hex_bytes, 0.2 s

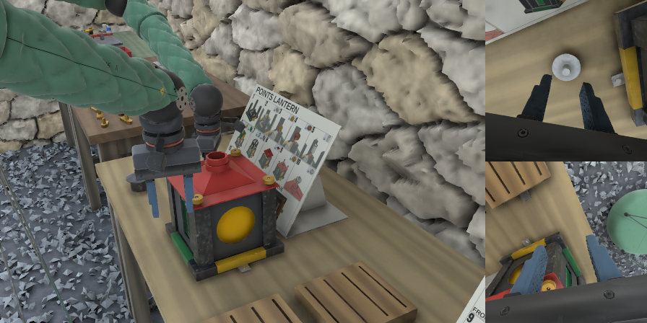R -142 427 709, 0 100 1, -97 0 -23, 50. L -108 574 1131, 0 100 0, -13 0 -99, 37. Camera 660, -2 43 90, 100 4 0

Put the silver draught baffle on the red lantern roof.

8028018008008008018BE802802866800800801AAD
